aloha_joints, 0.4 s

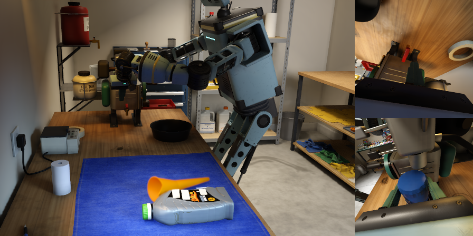R joints 76 31 -57 61 -52 71 -86, 581 -111 946, -6 94 -34, 100 6 0, 63. L joints 83 35 -52 67 86 -85 123, 616 228 952, 8 -49 -87, 99 16 0, 0. Torso joints 460. Base. Camera 685 1890 1353, -19 -94 -29, -98 19 2
[1.456, 0.607, -0.899, 1.178, 1.507, -1.484, 2.151, 0.00, 1.320, 0.538, -0.989, 1.072, -0.904, 1.243, -1.500, 0.58, 0.460, 0.000, 0.000, 0.000]

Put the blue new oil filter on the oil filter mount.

[1.458, 0.606, -0.899, 1.175, 1.508, -1.484, 2.150, 0.00, 1.319, 0.536, -0.994, 1.077, -0.913, 1.236, -1.494, 0.49, 0.460, 0.000, 0.000, 0.000]
